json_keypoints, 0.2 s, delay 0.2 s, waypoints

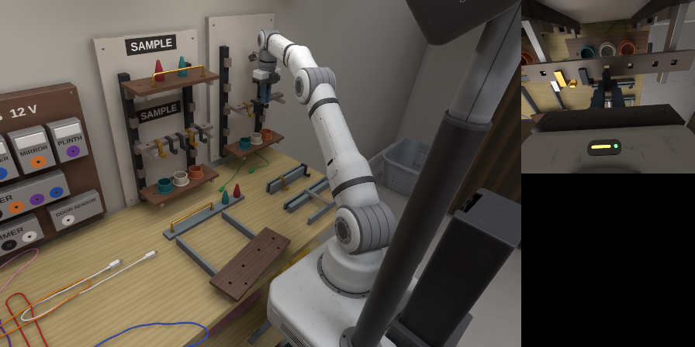R 706 -274 327, -2 0 -100, 8 -100 0, 11. Base. Camera -169 586 793, 59 -59 -55, -67 -74 8
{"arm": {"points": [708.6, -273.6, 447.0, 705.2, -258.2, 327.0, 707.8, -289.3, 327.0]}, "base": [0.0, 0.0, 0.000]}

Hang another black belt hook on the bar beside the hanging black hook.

{"arm": {"points": [710.0, -274.1, 447.2, 707.2, -264.2, 327.2, 708.9, -284.5, 327.3]}, "base": [0.4, 0.0, 0.000]}
